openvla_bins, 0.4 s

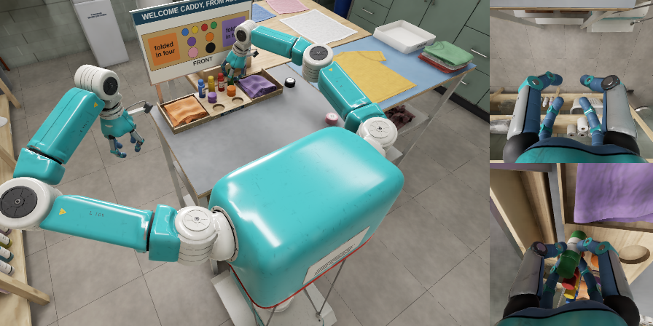R -61 -370 1170, -31 48 82, -24 79 -56, 22, tips 0 -18 123, 20 0 123, 0 18 123, -18 0 122. L -334 -47 787, -1 63 77, 97 19 -14, 40, tips 0 27 123, 27 0 123, 0 -27 123, -27 0 123. Base. Camera 747, 2 -63 -78

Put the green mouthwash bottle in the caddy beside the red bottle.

128 131 131 128 128 128 15 128 124 130 134 128 131 128 134 131 122 128 131 128 128 128 128 128 128 81 128 128 128 128 128 128 128 128 128 128 128 128 128 128 128
